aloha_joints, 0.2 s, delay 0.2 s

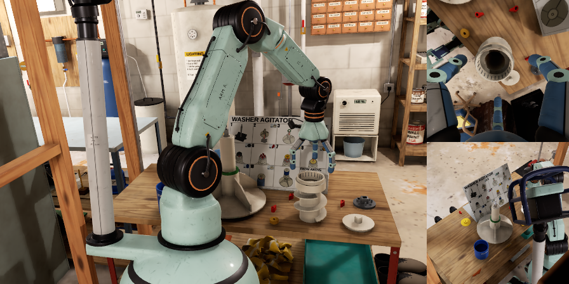R joints 37 20 105 9 48 23, 361 -282 921, 0 1 -100, 41 -91 -1, 118, tips 0 -67 147, 58 33 147, -58 34 147. Torso joints 223. Base. Camera -775 -281 1409, 90 26 -33, 26 -96 -7
[0.652, 0.348, 1.831, 0.149, 0.838, 0.405, 0.83, 0.000, -0.067, 0.147, 0.058, 0.033, 0.147, -0.058, 0.034, 0.147, 0.223, 0.000, 0.000, 0.000]

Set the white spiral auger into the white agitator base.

[0.648, 0.364, 1.856, 0.153, 0.796, 0.403, 0.83, 0.000, -0.068, 0.147, 0.058, 0.033, 0.147, -0.059, 0.033, 0.147, 0.223, 0.000, 0.000, 0.000]
